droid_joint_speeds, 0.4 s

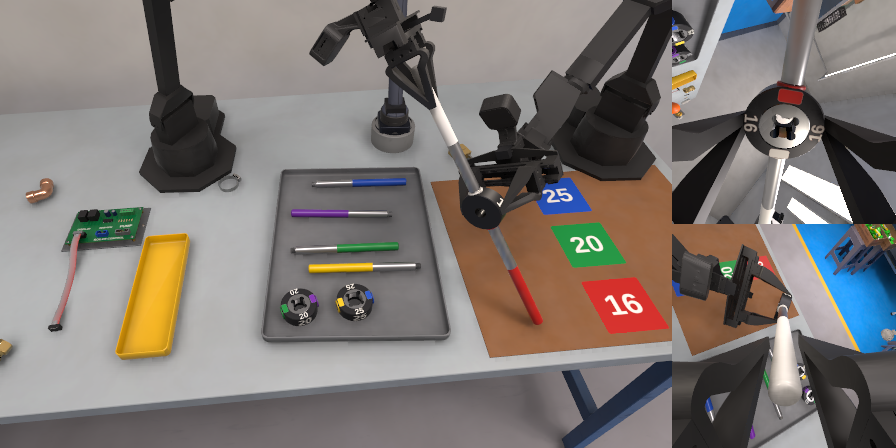R joints 63 13 61 -10 69 166, 336 -10 325, 42 45 -79, 90 -30 30, 26. L joints 55 12 125 22 -51 -47, 405 77 192, 79 -62 3, 51 67 54, 59. Camera 839 -132 647, -67 -1 -75, 2 100 -2

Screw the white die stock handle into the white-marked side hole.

[0.00, 0.00, 0.00, -0.04, -0.02, -1.90, 0.28, 0.00, 0.00, 0.00, 0.00, 0.00, 0.00, 0.25]
